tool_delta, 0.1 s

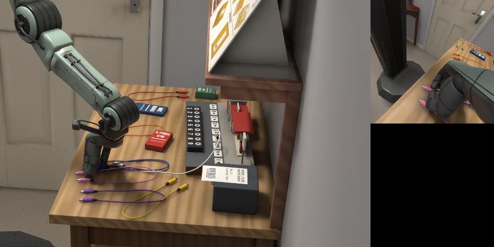R -222 868 1443, -25 96 -15, -19 10 98, 0, tips 22 42 128, 25 65 130, 9 53 78, -14 51 69. Camera 866, 2 44 90, 100 -5 0

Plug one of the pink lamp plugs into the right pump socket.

R501499492500500500501t500507498i501493497m500500500r500500500
